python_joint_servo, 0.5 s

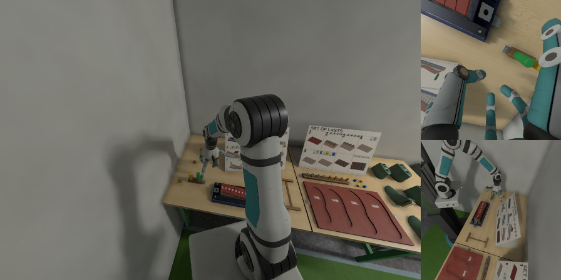R joints -5 24 114 2 41 -33, 540 50 929, 1 3 -100, 81 59 2, 41, tips 0 -29 147, 111 -36 129, 16 23 146, -17 23 147, -111 -36 129. Torso joints 683. Base. Camera 22 168 1634, 70 -16 -69, -23 -97 0
arm.servo_j([-0.088, 0.423, 1.988, 0.043, 0.722, -0.578])
arm.gripper.move(0.041)
arm.move_thumb(0.000, -0.029, 0.147)
arm.move_index(0.111, -0.036, 0.129)
arm.move_middle(0.016, 0.023, 0.146)
arm.move_ring(-0.017, 0.023, 0.147)
arm.move_little(-0.111, -0.036, 0.129)
torso.move(0.683)
base.move(0.000, 0.000, 0.000)

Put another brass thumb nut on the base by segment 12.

arm.servo_j([-0.171, 0.732, 1.528, -0.004, 0.876, -1.005])
arm.move_thumb(0.000, -0.028, 0.147)
arm.move_little(-0.112, -0.036, 0.129)
